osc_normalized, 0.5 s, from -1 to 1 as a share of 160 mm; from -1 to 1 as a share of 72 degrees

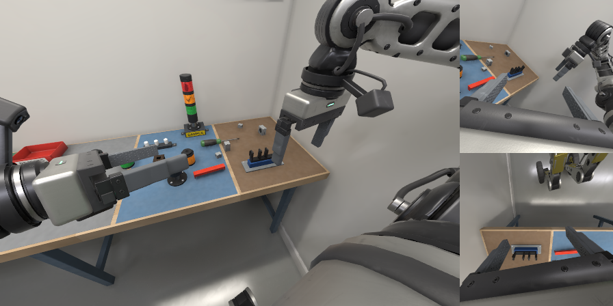R 264 -294 266, 0 0 -100, 0 100 0, 110. L 328 -37 307, 22 -95 -20, -89 -28 36, 110. Base. Head -29 40. Camera 114 -42 470, 66 -37 -65, -49 -87 0

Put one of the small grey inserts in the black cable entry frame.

[-0.116, 0.588, 0.258, 0.000, 0.000, 0.000, -1.00, 0.000, 0.000, 0.000, 0.000, 0.000, 0.000, -1.00, 0.000, 0.000, 0.000, 0.000, 0.000]
